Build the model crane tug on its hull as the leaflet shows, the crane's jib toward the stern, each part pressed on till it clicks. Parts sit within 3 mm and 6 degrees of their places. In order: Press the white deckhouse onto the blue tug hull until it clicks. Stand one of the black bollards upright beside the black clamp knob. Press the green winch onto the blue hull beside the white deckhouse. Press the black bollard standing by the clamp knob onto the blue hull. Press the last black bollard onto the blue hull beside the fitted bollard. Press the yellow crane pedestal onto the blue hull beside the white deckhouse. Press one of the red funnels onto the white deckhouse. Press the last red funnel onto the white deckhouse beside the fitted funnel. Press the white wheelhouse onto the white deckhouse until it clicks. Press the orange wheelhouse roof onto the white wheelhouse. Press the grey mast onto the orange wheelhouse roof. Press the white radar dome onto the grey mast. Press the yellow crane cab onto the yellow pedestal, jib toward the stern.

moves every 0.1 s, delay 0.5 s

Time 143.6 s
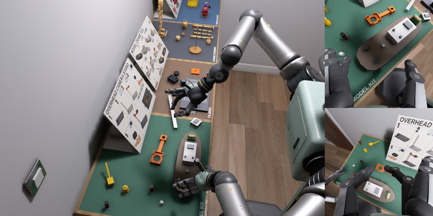C546 R515718456432571482473498596024t500478644i523599632m500520646r477602629e596657535 L538768409467577554581493559126t500575645i523400632m500426647r477398630e558681300

L444494501497487502500t500493499m500511499e486491524
L440497501497487502500t500494499m500511499e485495526
L439500501497487502500t500494500m500511500e484497530
L440503501497487502500t500493500m500511501e483500534
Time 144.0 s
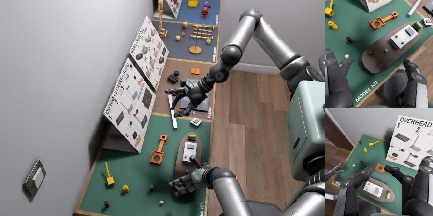C546 R515718456432571482473498596024t500478644i523599632m500520646r477602629e596657535 L529763409463578551577494564112t500566646i523399631m500436647r477397629e556675303

L440506501497486502500t500492500m500512501
L443512501497487502500t500491500m500512500
L449519500497489502500t500491500m500512500
L459525500498491502500t500491500m500505500
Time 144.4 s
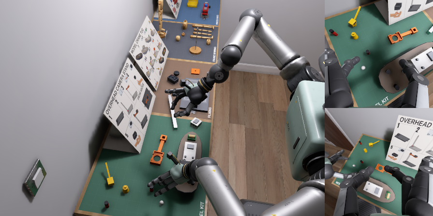C546 R515718456432571482473498596024t500478644i523599632m500520646r477602629e596657535 L503761409453579540564499577090t500558645i523400631m500450646r477397629e550672314

L471529500498493501500t500491500m500505500
L482529499499495501500t500491500
L491527499t500491500
L497521499t500494500
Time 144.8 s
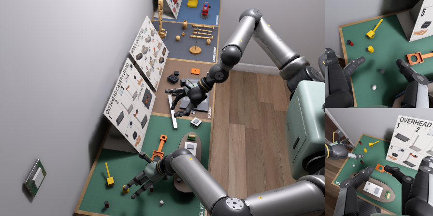C546 R515718456432571482473498596024t500478644i523599632m500520646r477602629e596657535 L477765409445579526547504588069t500550645i523400631m500463647r477397629e543676329

L500515499t500490498i500499499m500517496r500501501
L501507499t500499500i500498498m500500499r500501500
Lt500497500m500497500
L501499500i500496496r500499499
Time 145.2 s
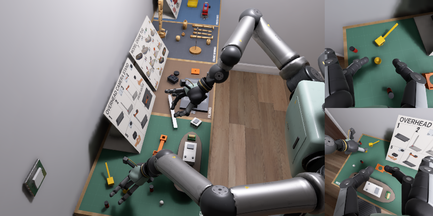C546 R515718457432571482473498596024t500478644i523599632m500520646r477602629e596657536 L465778409442579520539506592054t500540645i523400631m500469647r477397629e540684337

Lm500496501r500496496
Lr500496496
Li500497498r500496496
Lr500498498
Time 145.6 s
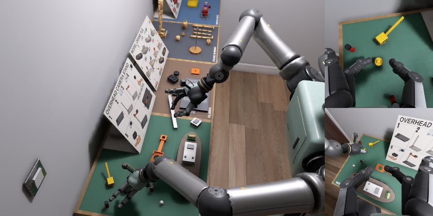C546 R515718456432571482473498596024t500478644i523599632m500520646r477602629e596657536 L464783409442579520539506592040t500534645i523400632m500476645r477399631e540687338

L501498499i500497497
Li500499499
L501499499
hold
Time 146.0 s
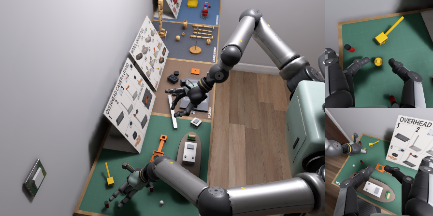C546 R515718456432571482473498596024t500478644i523599632m500520646r477602629e596657536 L464783409442579520539506592045t500533645i523400631m500469647r477401632e540687338

hold
L500504499t500496500m500504500r500496497
L500510499t500495500m500505500
L501514499t500495500m500505500
L501515498t500495500m500505500
L501513499500501500500t500495500m500505500
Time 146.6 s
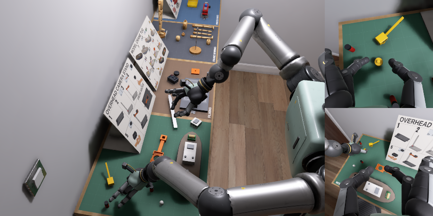C546 R515718456432571482473498596024t500478644i523599632m500520646r477602629e596657536 L464783409442579520539506592045t500533645i523398629m500469647r477401632e540687338

L501508499t500495500m500505500
L501503499500500500500t500495500m500505500
L501500500t500495500m500505500
Lt500495500m500505500
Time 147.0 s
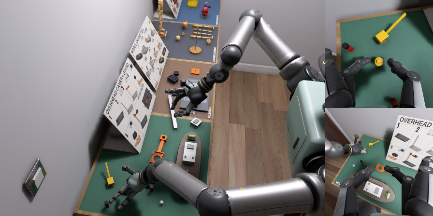C546 R515718456432571482473498596024t500478644i523599632m500520646r477602629e596657536 L464788409442579520539506592037t500528645i523398629m500474647r477398630e539691339

Lt500495500m500505500
Lt500495500m500505500
Lt500497499m500505498
Lt500492496i500504504m500514494r500503503
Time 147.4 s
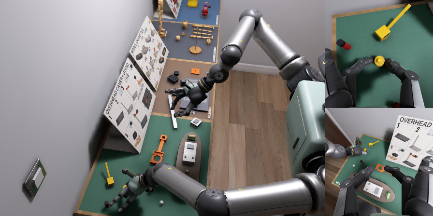C546 R515718456432571482473498596024t500478644i523599632m500520646r477602629e596657536 L464792409442579520540506592026t500523645i523398629m500480647r477398629e539692340

Lt500486494i500506505m500522490r500506505
Lt500484493i500506505m500523489r500506505
Li500506505r500506505
Li500506505m500523490r500506505
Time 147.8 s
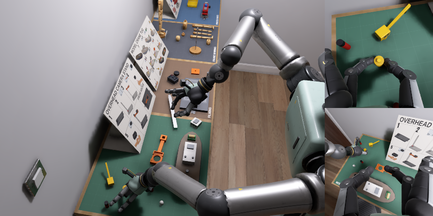C546 R515718456432571482473498596024t500478644i523599632m500520646r477602629e596657536 L464792409442579520540506592019t500519645i523398629m500483647r477398629e539692340

Li500507505r500506505
Lr500506504
L501498499
L501492499i500504502r500503502
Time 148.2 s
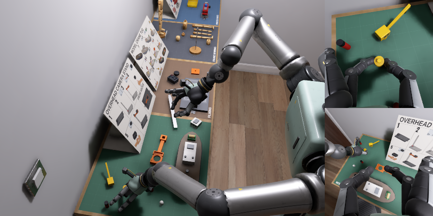C546 R515718456432571482473498596024t500478644i523599632m500520646r477602629e596657536 L464792409442579520540506592016t500518644i523404634m500484646r477403634e539692340

L502484500i500505503r500504503
L505475501
L510468502i500505503r500502501
L518463504r500499499
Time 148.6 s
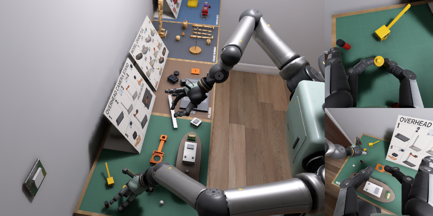C546 R515718456432571482473498596024t500478644i523599632m500520646r477602629e596657536 L464792409442579520540506592016t500518644i523410639m500484646r477410639e539692340

L529462507
L540467509e504476495
L549474511e503479499
L554483513e502485503
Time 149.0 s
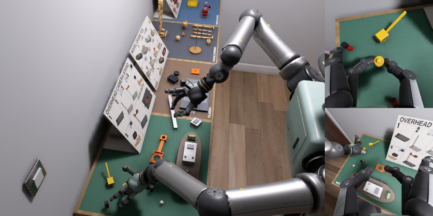C546 R515718456432571482473498596024t500478644i523599632m500520646r477602629e596657536 L465784409442579520540506592016t500518644i523415642m500484646r477413641e540686337

L557489514
L558494514
L557497514
L554501513
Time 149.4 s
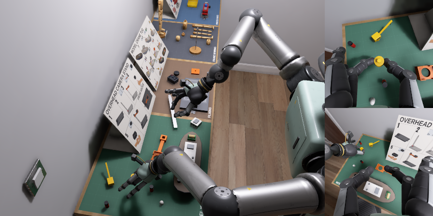C546 R515718456432571482473498596024t500478644i523599632m500520646r477602629e596657536 L479769412442579520540506592016t500518644i523418644m500484646r477416643e542676334

L551503512
L543505509e498497533
L538507508
L531509507
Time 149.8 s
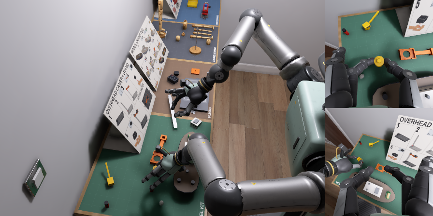C546 R515718456432571482473498596024t500478644i523599632m500520646r477602629e596657536 L503765418442579520540506592016t500518644i523418644m500484646r477416643e541672339

L524511505e501500528
L515512502e502497522
L508510501e501499513
L504506500e500501505
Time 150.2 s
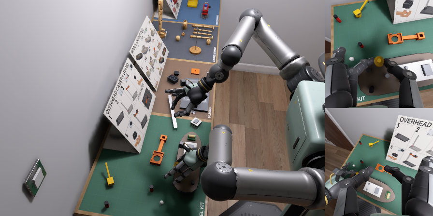C546 R515718457432571482473498596024t500478644i523599632m500520646r477602629e596657535 L523766423442579520540506592016t500518644i523418644m500484646r477416643e540671353

L502502499501500500500
hold
hold
L500502498
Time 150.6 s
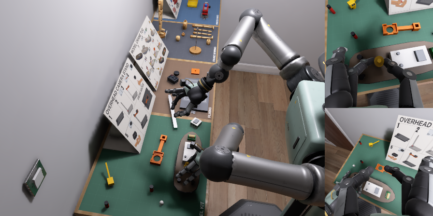C546 R515718457432571482473499596024t500478644i523599632m500520646r477602629e596657535 L532771425442579520540506592016t500518644i523418644m500484646r477416643e541670363

L499506497499500500500
L499505497
L500501498
hold
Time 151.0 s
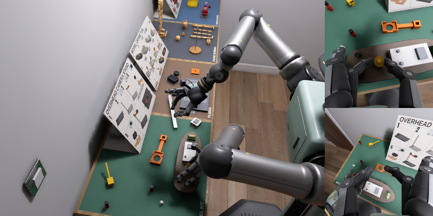C546 R515718457432571482473499596024t500478644i523599632m500520646r477602629e596657535 L533773425442579520540506592016t500518644i523418644m500484646r477416643e541671363

hold
L501501499
L501503499
L501504499
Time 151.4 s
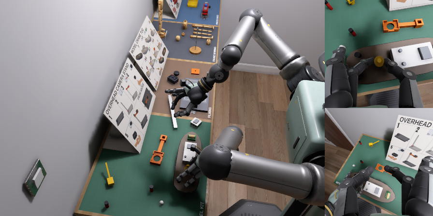C546 R515718457432571482473499596024t500478644i523599632m500520646r477602629e596657536 L532775425442579520540506592016t500518644i523418644m500484646r477416643e540672363

L501503499
hold
hold
hold
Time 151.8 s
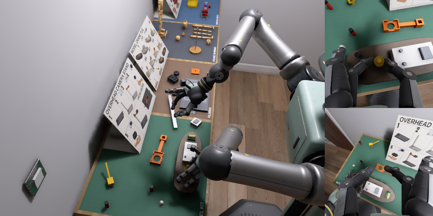C546 R515718457432571482473499596024t500478644i523599632m500520646r477602629e596657536 L532775425442579520540506592016t500518644i523418644m500484646r477416643e540673363

L501501499t500475488i500499499m500536479r500494496
L501503499t500464478m500550461
L501504499t500463476i500500499m500551458
L501505499t500463476i500502501r500496497
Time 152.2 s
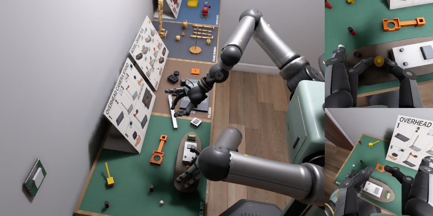C546 R515718457432571482473499596024t500478644i523599632m500520646r477602629e596657536 L532776425442579520540506592016t500518644i523418644m500484646r477416643e540673363

L501507499i500504502r500497498
L501508498t500464478i500504502m500551458
L501510498
L501512498500500499500
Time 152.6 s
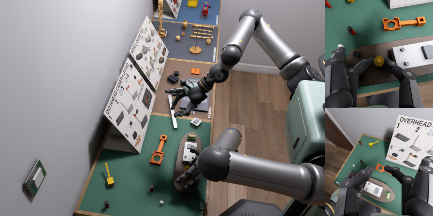C546 R515718457432571482473499596024t500478644i523599632m500520646r477602629e596657536 L532777425442579520540506592015t500517644i523418643m500485646r477414642e540674363

L501514497
L500500498500500499500
hold
hold
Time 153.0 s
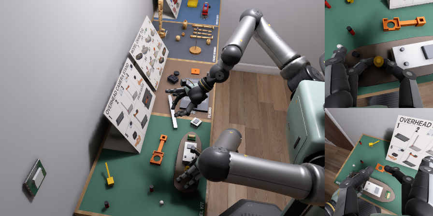C546 R516718457431571482473498596024t500478644i523599632m500520646r477602629e596657536 L532778425441578520540506592014t500516643i523421645m500484646r477415642e540675363

hold
hold
hold
L501498498500500499500
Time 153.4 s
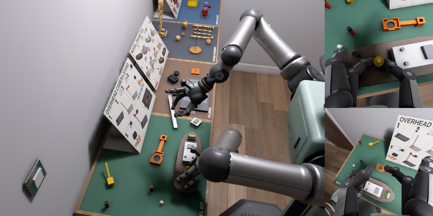C546 R515718457432571482473499596024t500478644i523599632m500520646r477602629e596657535 L532778425441578520540506591014t500517643i523422645m500485645r477414642e540675363

L501496498
L501496498
hold
hold
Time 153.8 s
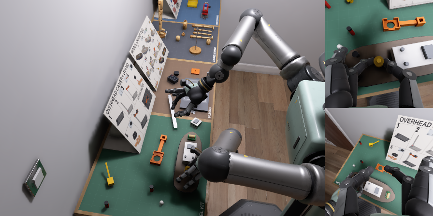C546 R515718457432571482473499596024t500478644i523599632m500520646r477602629e596657535 L532778425441578520540506591014t500517643i523422645m500485645r477414642e540675363

Lt500480491m500531484r500498499
L501497498t500499500m500501500r500499500
Lt500501500m500500501
L501497499m500499500
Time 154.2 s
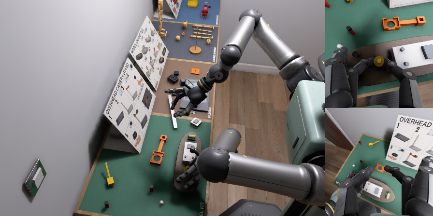C546 R515718457432571482473499596024t500478644i523599632m500520646r477602629e596657536 L532777425442579520540506591014t500517644i523422645m500485646r477414642e540674362

L501494499t500499499
L501489499t500500499i500498499m500499499
L501483499t500504499i500497499m500495499r500497498
L501479499t500507500i500487493m500493500r500493496
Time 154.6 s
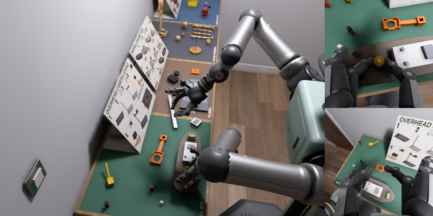C546 R515718457432571482473499596024t500478644i523599632m500520646r477602629e596657536 L532777425442579520540506591018t500520645i523422645m500483647r477414642e540674362

L502485500t500506501i500485491r500488491
L502494499t500503501i500483489r500491493
L501499499i500488491r500489491
Li500491493r500491493
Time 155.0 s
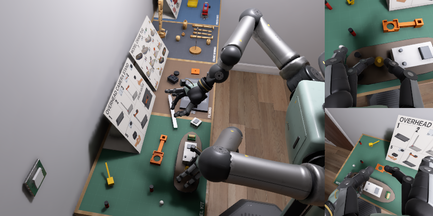C546 R515718457432571482473499596024t500478644i523599632m500520646r477602629e596657535 L532773424442579520540506591021t500521644i523421645m500482646r477415642e540671361

hold
hold
R502491499 L497490498t500503500i500497497m500497500
R501483499 L490482496500501501500
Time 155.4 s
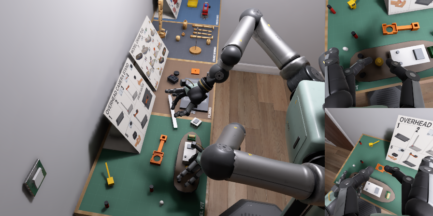C546 R515718457432571482473499596024t500478644i523599632m500520646r477602629e596657535 L532769424442579520540506591032t500526645i523402633m500476646r477404635e541668361

R501475498 L477480490501503502500m500497500
R502472498 L465485485501505502500i500497497
R501471497 L453492479502506502500
R501475498 L448500477502507503500e507515438
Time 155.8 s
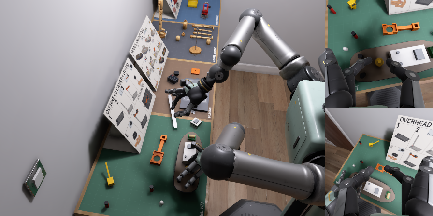C546 R515717457432571482473499596024t500478644i523599632m500520646r477602629e596657535 L531768424442579520540506591033t500526645i523399630m500475646r477397629e541667360

R501486500 L446510477502507503500e508520448
R501499501 L453519480502506503500e507522462
L465528485502505503500
R501501501 L477533490501504502500
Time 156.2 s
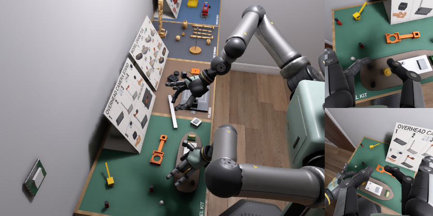C546 R515706457431570482473498596024t500478644i523599632m500520646r477602629e598652535 L517762419441577525546506589038t500529645i523400631m500473646r477398629e543667339

L488532494
L495529497
L499522499
L501515500
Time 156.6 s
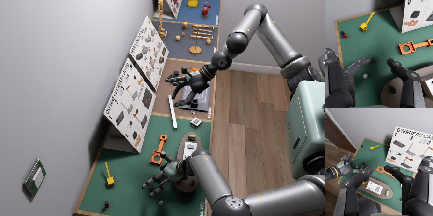C546 R515703457432571482473498596024t500478644i523599632m500520646r477602629e599651534 L495771410441574532554506584038t500529645i523399631m500473646r477398629e546675322

R501499500 L501507500
L501502500
hold
hold
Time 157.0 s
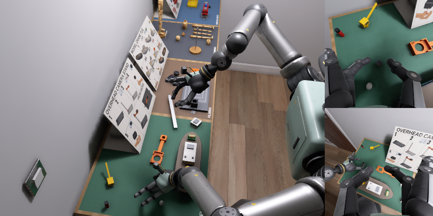C546 R515703457432571482473498596024t500478644i523599632m500520646r477602629e599651534 L492783409441574533554506584038t500529645i523399631m500473646r477398629e545684322

hold
hold
hold
R502499501
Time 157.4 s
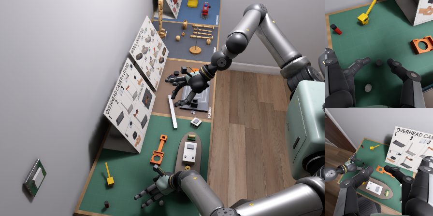C546 R515703457432571482473498596024t500478644i523599632m500520646r477602629e599651534 L493784409441574533554506584038t500529645i523399631m500473646r477398629e544685322

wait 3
L501504500t500497500i500498498m500503500
L501508500501501500500t500495500m500505500
L501512499
L501514499t500496500m500505500
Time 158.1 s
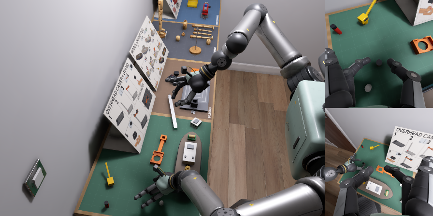C546 R515703457432571482473498596024t500478644i523599632m500520646r477602629e599651535 L493784409441574533554506584038t500529645i523399631m500473646r477398629e544685322

L502512500t500496500m500505500
L501507500t500496500m500505500
Lt500496500m500505500
Lt500496500m500505500
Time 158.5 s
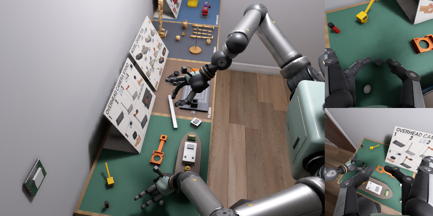C546 R515703457432571482473498596024t500478644i523599632m500520646r477602629e599651535 L492787409441573534555505583031t500525645i523400632m500476646r477398629e544687322

Lt500496500m500505500
Lt500496500m500505500
Lt500496500m500505500
Lt500501500m500501500
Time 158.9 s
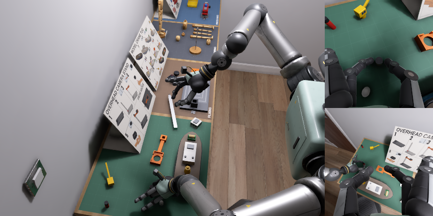C546 R515703457432571482473498596024t500478644i523599632m500520646r477602629e599651535 L493791409441573534555505583022t500521645i523400632m500482646r477398629e544690323

Lt500496499i500498498m500507497r500501501
Lt500491496i500501501m500514493r500504503
Lt500487495i500505504m500519491r500507506
Li500507505m500517492r500507505
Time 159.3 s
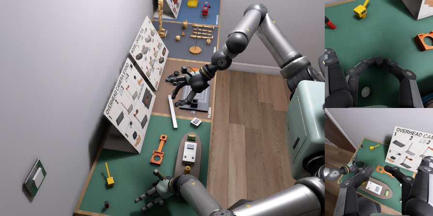C546 R515703457432571482473498596024t500478644i523599632m500520646r477602629e599651535 L493791409441573534555505583014t500518645i523400632m500486647r477398629e544690323

Li500507505m500517492r500506505
Li500507505r500506505
Li500507504r500507504
L501498500i500507504
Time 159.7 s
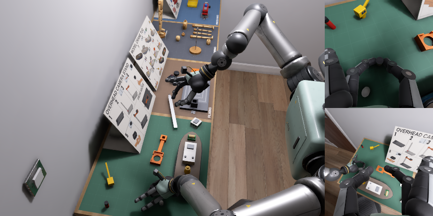C546 R515703457432571482473498596024t500478644i523599632m500520646r477602629e599651535 L493791409441573534555505583011t500517644i523402633m500488646r477401632e544690323

L501493500r500505503
L501485500i500506503r500507504
L502476501
L504468502i500505503r500506503
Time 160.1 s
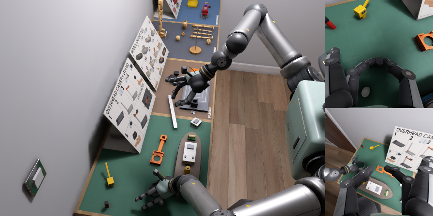C546 R515703457432571482473498596024t500478644i523599632m500520646r477602629e599651535 L493791409441573534555505583011t500517644i523412640m500488646r477411639e544690323

L508461505i500504502r500504502
L512455509e502471503
L520455516i500501500r500503501
R501500500 L529460524i500501500
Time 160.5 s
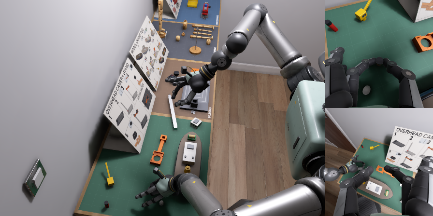C546 R515703457432571482473498596024t500478644i523599632m500520646r477602629e599651535 L493785410441573535555505583011t500517644i523418643m500488646r477416643e545686322

L538471531
L541482533
R501499500 L541491533
L539497531
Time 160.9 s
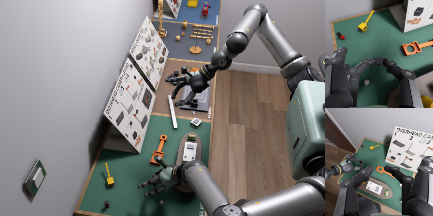C546 R515703457432571482473498596024t500478644i523599632m500520646r477602629e599651535 L498767413441573535555505583011t500517644i523422645m500488646r477420644e546675322

L536503528e496495552
L531506523e498499547
L524510518499499500500
L518513513
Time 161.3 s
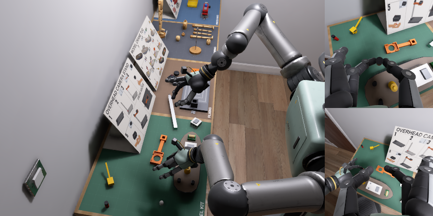C546 R515703457432571482473498596024t500478644i523599632m500520646r477602629e599651535 L514758427441573534555505583011t500517644i523422645m500488646r477422645e543668338

L510513507500500500500
L506511502
L503506499
hold
